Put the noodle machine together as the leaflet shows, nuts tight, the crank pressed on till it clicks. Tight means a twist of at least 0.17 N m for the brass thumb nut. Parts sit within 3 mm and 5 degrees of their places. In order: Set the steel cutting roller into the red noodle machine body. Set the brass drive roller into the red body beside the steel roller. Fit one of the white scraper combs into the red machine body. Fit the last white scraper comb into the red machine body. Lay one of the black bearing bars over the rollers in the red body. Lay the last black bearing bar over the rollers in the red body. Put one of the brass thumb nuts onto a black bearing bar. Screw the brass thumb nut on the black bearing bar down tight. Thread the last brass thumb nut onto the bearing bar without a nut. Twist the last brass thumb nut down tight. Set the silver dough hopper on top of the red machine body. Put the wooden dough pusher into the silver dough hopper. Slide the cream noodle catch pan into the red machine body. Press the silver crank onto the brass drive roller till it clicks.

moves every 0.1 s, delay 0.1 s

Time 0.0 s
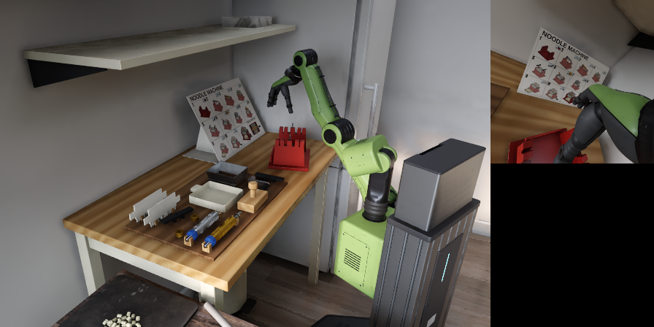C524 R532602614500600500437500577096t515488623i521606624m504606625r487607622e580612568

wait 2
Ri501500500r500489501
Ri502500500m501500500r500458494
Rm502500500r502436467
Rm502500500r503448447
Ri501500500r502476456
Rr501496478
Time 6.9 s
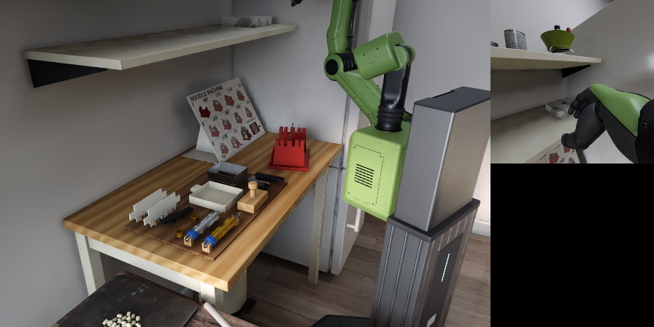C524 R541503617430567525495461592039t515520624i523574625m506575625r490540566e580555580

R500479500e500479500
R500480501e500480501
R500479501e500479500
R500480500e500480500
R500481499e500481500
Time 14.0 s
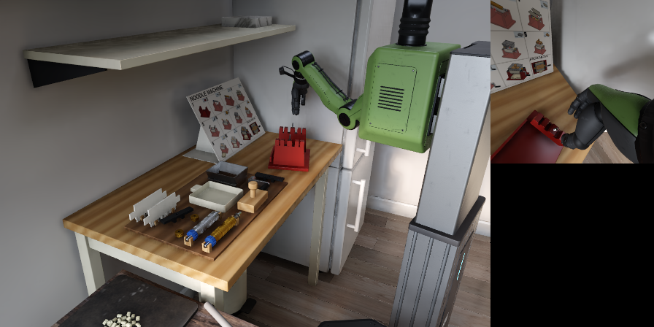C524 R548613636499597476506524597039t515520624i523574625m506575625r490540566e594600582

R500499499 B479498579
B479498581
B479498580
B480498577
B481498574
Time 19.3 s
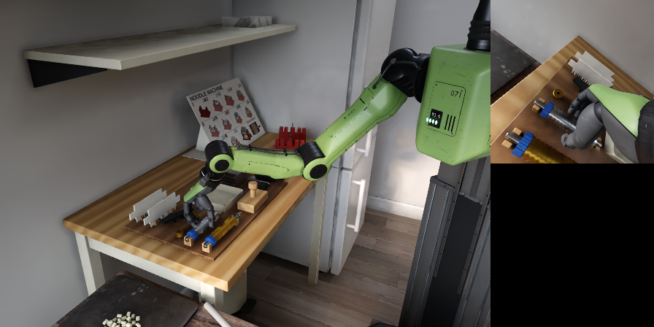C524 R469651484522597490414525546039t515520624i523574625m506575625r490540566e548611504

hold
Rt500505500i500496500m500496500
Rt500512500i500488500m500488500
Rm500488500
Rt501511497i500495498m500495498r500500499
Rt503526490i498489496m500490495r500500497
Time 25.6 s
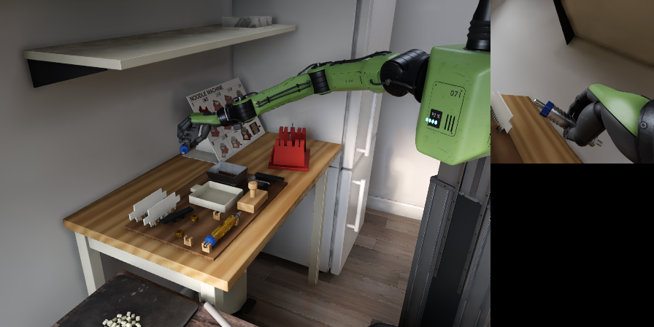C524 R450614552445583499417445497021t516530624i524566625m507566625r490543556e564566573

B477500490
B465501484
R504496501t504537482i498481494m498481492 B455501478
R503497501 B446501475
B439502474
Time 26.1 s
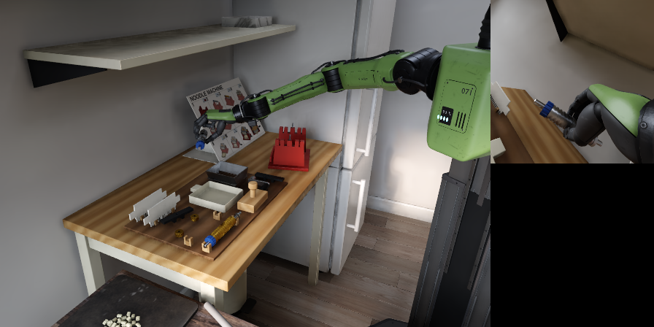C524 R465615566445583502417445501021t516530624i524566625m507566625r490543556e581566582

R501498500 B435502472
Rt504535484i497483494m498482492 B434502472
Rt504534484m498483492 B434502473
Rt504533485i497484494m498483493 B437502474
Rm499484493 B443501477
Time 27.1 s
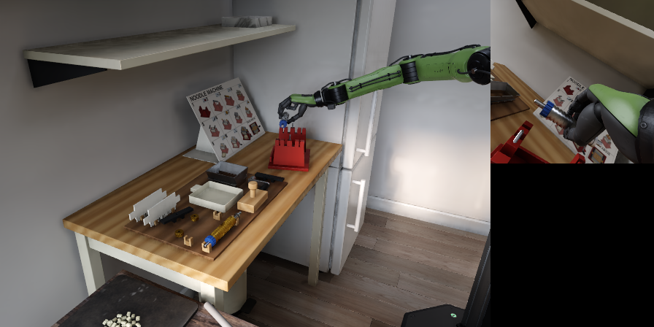C524 R540614618446583511418444516022t516529624i524566625m506566625r490543556e656566613

hold
B500500500
hold
hold
hold
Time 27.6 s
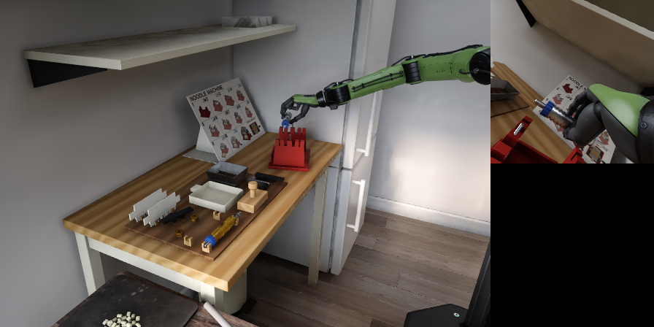C524 R541615618446583511418445516021t516530624i524566625m504566625r490543556e658566613

hold
hold
Rt504537483m501483493
hold
R501498500
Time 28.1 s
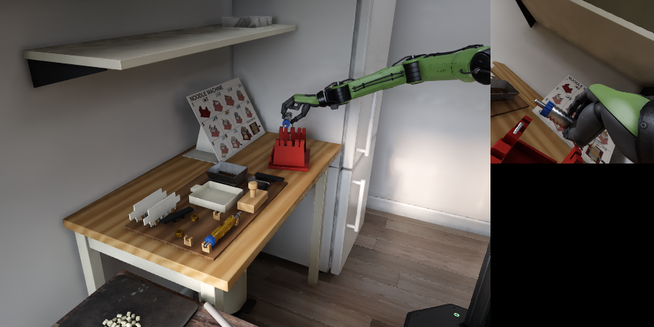C524 R542614618446583512418445516021t516530624i524566625m505566625r490543556e658566613

hold
Rt504535484m499483492
hold
hold
R502506498
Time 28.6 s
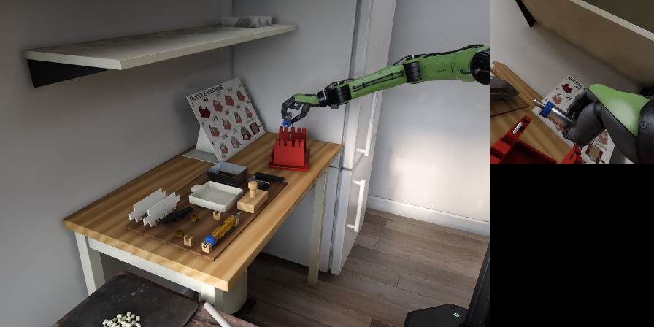C524 R542614618446583511418445516022t516529624i525566625m506566625r490543556e658566613

R502513498500501501500
R501518498
R500518498
R501514498500500501500
R501509498
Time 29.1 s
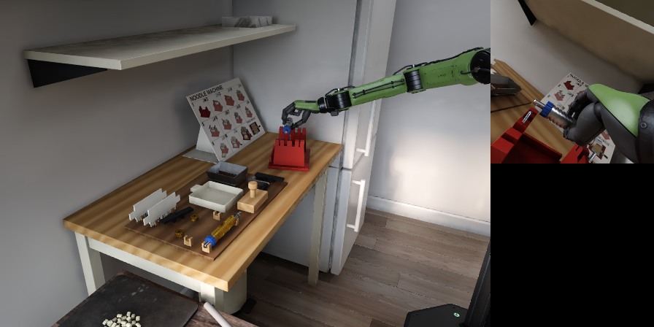C524 R542621618445583512419444517022t516529624i525566625m506566625r490543556e660576611

R500503499
hold
hold
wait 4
R501504499
R501510499
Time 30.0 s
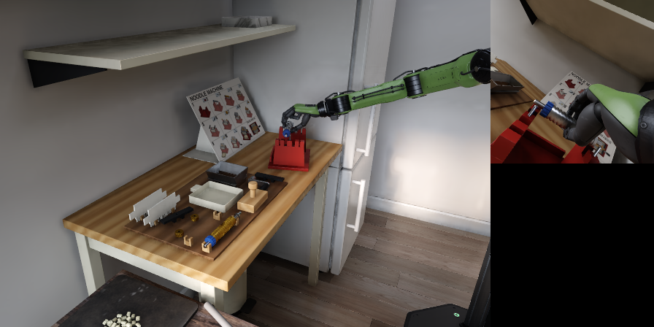C524 R542624618445583512419444517022t516529624i525566625m506566625r490543556e660579609

R501512499
R500511500
R500511500
R500510499
R501508499
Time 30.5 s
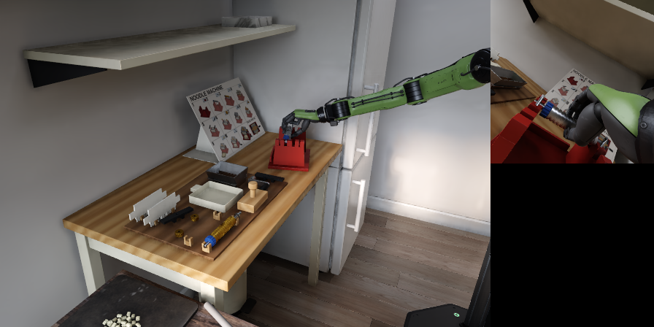C524 R543630618445583512419444516022t515530624i525566625m506566625r490543556e660585606

R501506499
R501503500
hold
hold
hold
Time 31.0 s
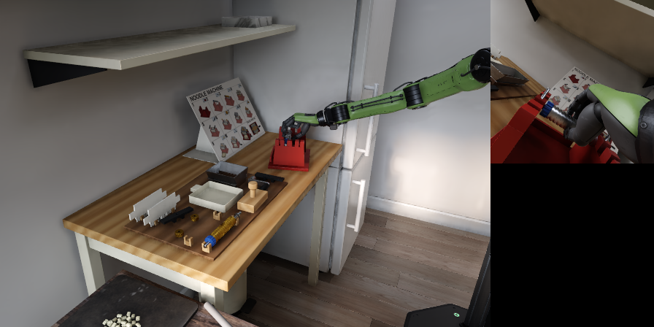C524 R543634617445583512419444517022t515530624i525566625m506566625r490543556e660588605

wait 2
R500500499t502519494i498491497m499491497
Rt501500500i500499500m500499500
Rt500499500i500502500m500501500
R500500500t500498500i500503500m500503500
Rt500497500i500504500m500504500
Rt500492500i500507500m500507500r500499502
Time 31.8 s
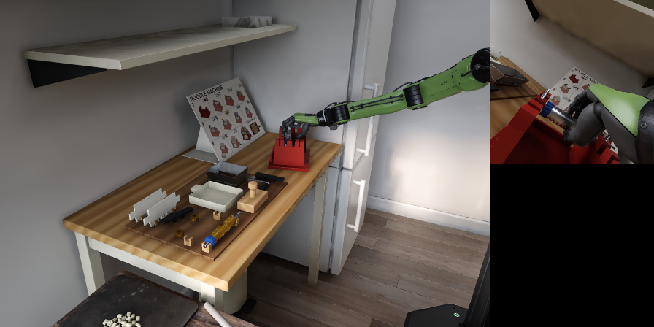C524 R543634617445583512419444517027t515527624i525569625m506569625r490543556e660589604

Ri500504500m500505500r500499505
Rt500495500i499502500m500501500r500499506
Rt500499500m500499500r500499506
Rr500499505
R502496500r500499504
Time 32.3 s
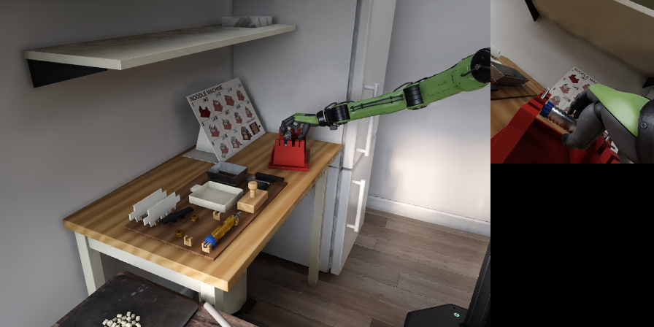C524 R543634617445583512419444517039t515520624i524574625m506573625r490541563e660589604

R505491499499499499500
R507487498499499498500
R508485498499500497500
R505482502500504497500
R500477506502510498500
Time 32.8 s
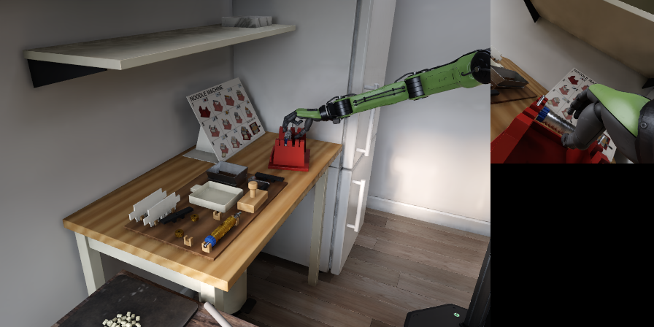C524 R545628617448584511417446517038t515520624i524574625m506573625r490540566e661581609

R497473511502517500500t500498500i500502500m500502500
R496472516502522502500
R497476516501525502500
R498482513499526501500
R498488505496526498500
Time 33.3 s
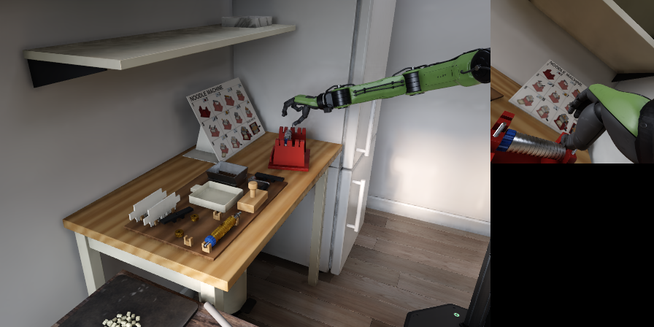C524 R544615625454583531429445544042t515518624i524575625m506575625r490540566e658576610

R499494495492524495500
R498499480488521492500
R497502466485517489500
R495504453484511487500
R493504444483506486500
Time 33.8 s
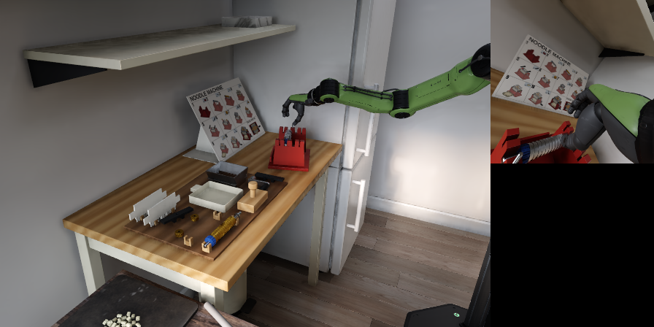C524 R544614615478594526446466577042t515518624i524575625m506575625r490540566e642593594

R492503440483502487500
R491503438485498488500
R492509442487496489500
R494517449489495490500
R497522462492496492500
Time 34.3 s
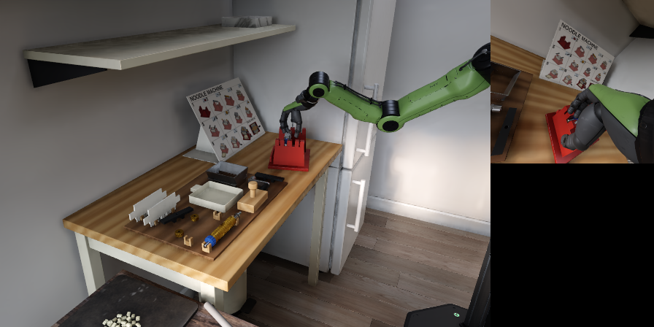C524 R541617585499600501442498582042t515518624i524575625m506575625r490540566e624598571

R500523480495498495500
R501517493
R501508498
hold
hold
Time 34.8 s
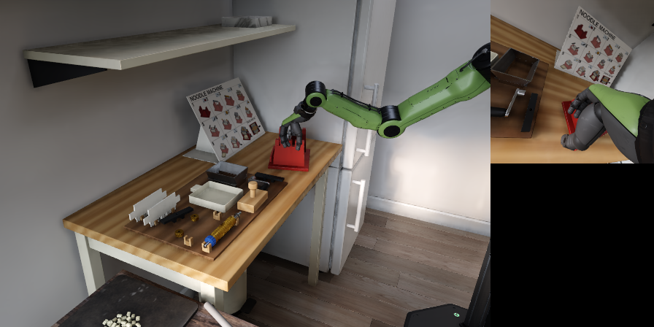C524 R541626574507600494440510579042t515518624i524575625m506575625r490540566e623601564

hold
hold
R499501501
hold
hold
hold
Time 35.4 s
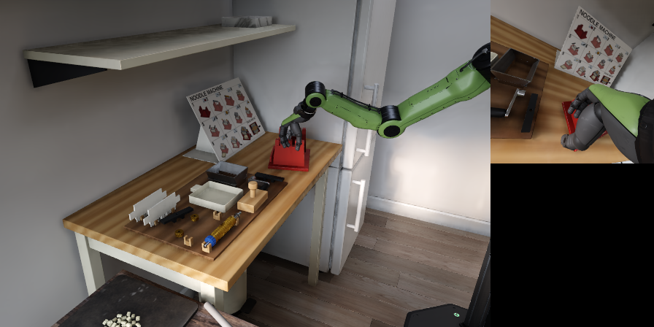C524 R541627574507600494440510579042t515518624i524575625m506575625r490540566e623601564

B503500504
B511500515
B523501531
R497502498 B535501547
R496502496 B545502559
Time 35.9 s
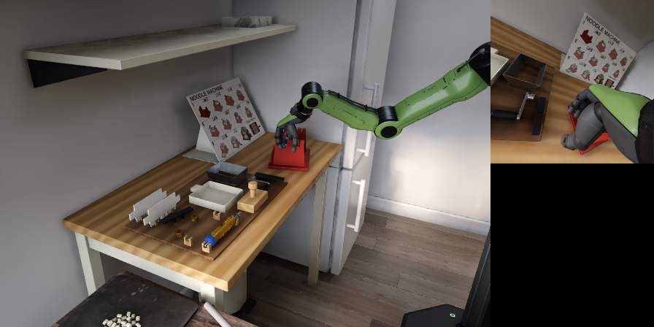C524 R534626566507600494436509576042t515518624i524575625m506575625r490540566e615601559

B551503567
B553504571
B552503570
B549503564
B543502556
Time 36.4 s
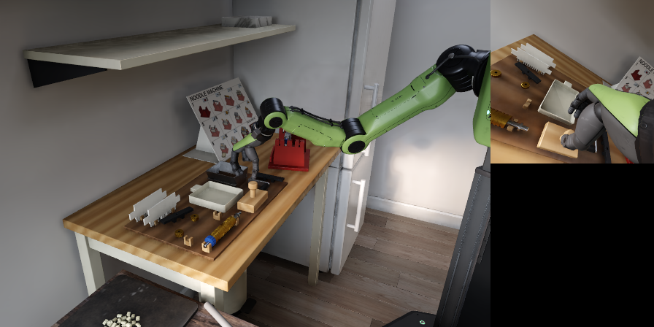C524 R497627511509600496420510559042t515518624i524575625m506575625r490540566e578601525

B534502544
R501499501 B522501529
R502498502 B510501512
R502498504
R502498503
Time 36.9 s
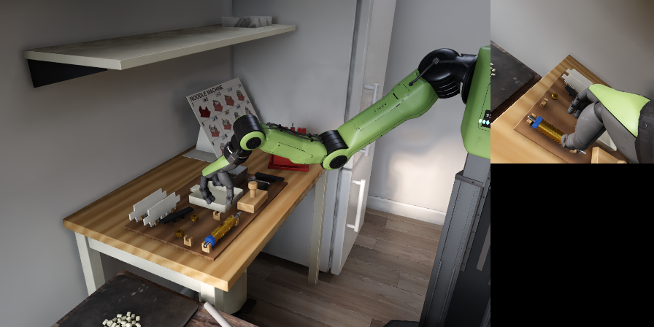C524 R482627476510600498412510547042t515518624i524575625m506575625r490540566e561601502

hold
hold
B500500500
hold
hold
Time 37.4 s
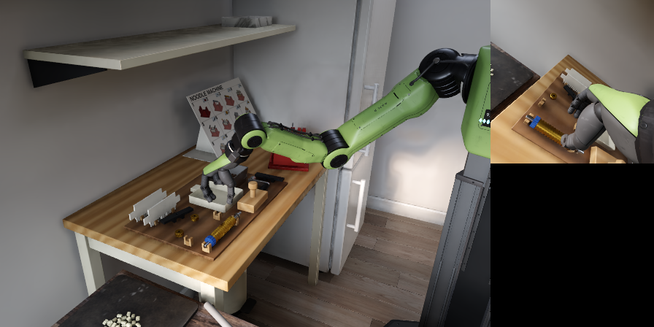C524 R482627478509600497412509547042t515518624i524575625m506575625r490540566e561601502

hold
R499512500
R499526500
R500538500499500499500
R500541500
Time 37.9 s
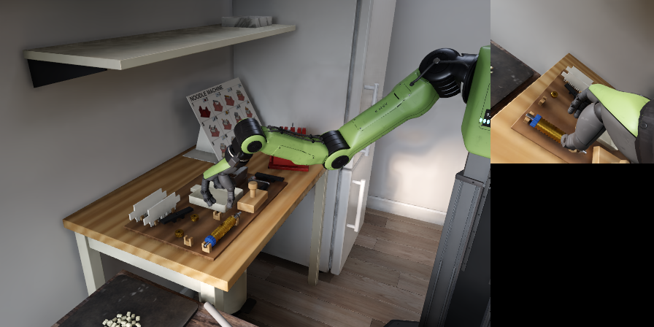C524 R482632478509600497412510547042t515518624i524575625m506575625r490540566e562602503

R501537500498500500500
R501529500
R501521500499500500500
R500514500
R500508499
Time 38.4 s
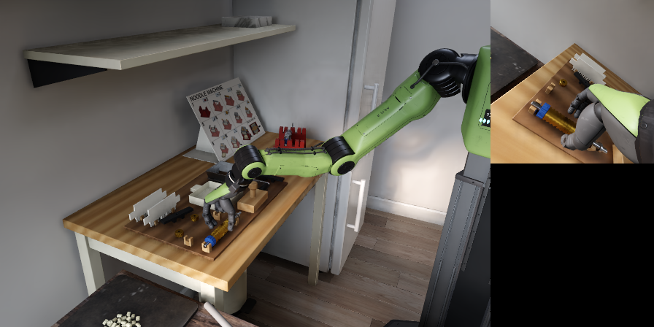C524 R482649478510599495412512547042t515518624i524575625m506575625r490540566e566606502

hold
R500500500500500500500
R500499500t500504500i500496500m500496500
Rt500512500i500488500m500488500
Rt500512500i500488500m500488500
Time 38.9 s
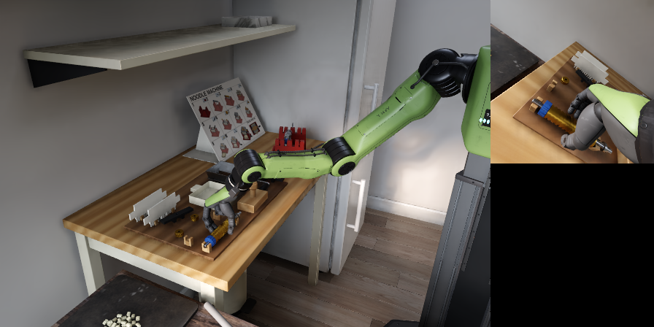C524 R482651478511599494412512547042t515518624i524575625m506575625r490540566e566607502

Rt500502500i500498500m500499500
Rt501512496i499495498m500495497r500500499
Rt503530488i498487495m499487493r500500497
Rt505544478i497478491m499478489
Rr500500497
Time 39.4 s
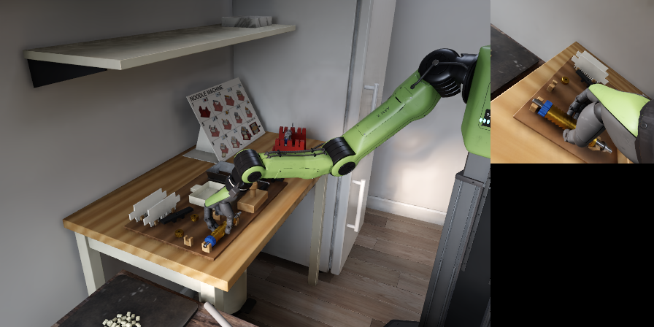C524 R482651478511599494412512547023t515528623i524566625m506566624r490540564e566607502

Rt506543478i497477491m499478490r500500497
hold
Rr500500497
Rr500501497
hold
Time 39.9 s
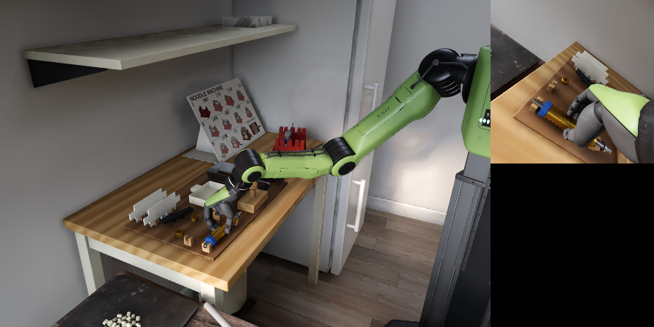C524 R482651478511599494412512547021t515529624i523565625m506565624r490540560e566607502

R500499500
R500493500i497479492m499480490r500501498
R500486500
R499480500501500501500t505542479
R497478502501499503500
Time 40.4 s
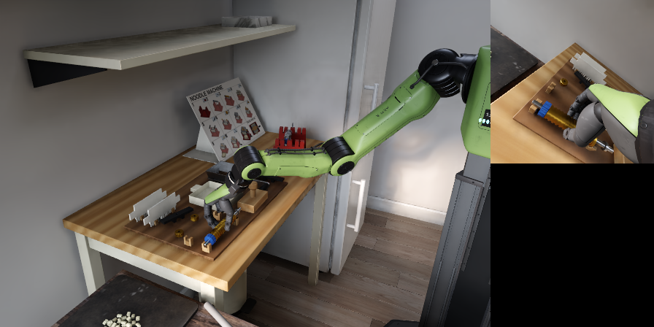C524 R482648478511599495412512547021t515529624i522565625m507565624r490542556e566606502

R489477506501497508500
R481475511501494514500
R477477513501491518500t505540480m499480491r500501499
R477480512502488521500
R480481509502487521500
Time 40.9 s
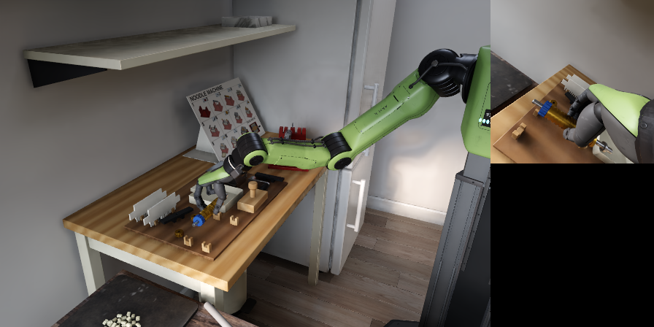C524 R473636483489599497408491537021t515529624i522565625m508565625r490543556e566605509

R483480506502486521500i499480493
R487480502501485520500
R491480499501484519500t504539481i498481493m497481491
R495479496501484518500t504538482i497482493
R499479494501483518500t504537483i497483494m497482492
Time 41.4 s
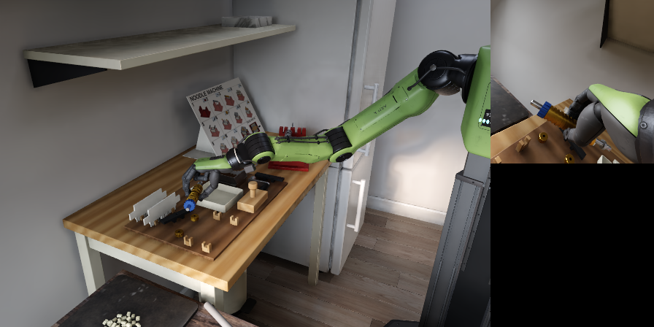C524 R464626484455589491411456511021t515529624i523565625m508565625r490543555e570605523

R503480490501482517500
R508481488502481516500
R513481485501480516500
R517482484501480515500t505536484
R519484484500481513500
